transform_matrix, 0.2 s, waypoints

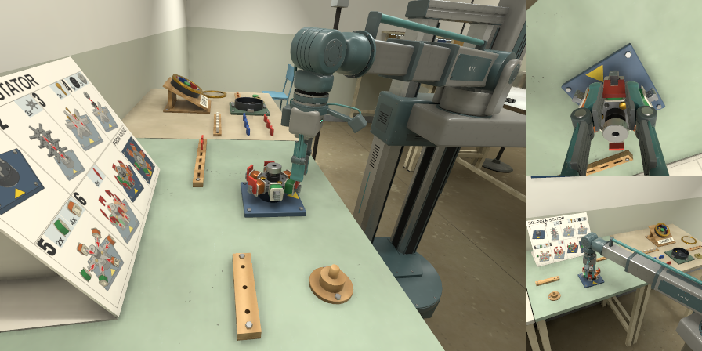R 372 -631 942, -1 0 -100, 87 -50 -1, 23. Camera 885 -799 1204, -87 16 -47, 14 99 7
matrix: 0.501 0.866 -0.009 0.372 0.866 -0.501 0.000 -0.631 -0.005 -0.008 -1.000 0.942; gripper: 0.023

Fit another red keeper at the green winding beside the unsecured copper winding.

matrix: 0.501 0.866 -0.009 0.372 0.866 -0.501 -0.001 -0.631 -0.005 -0.007 -1.000 0.935; gripper: 0.000
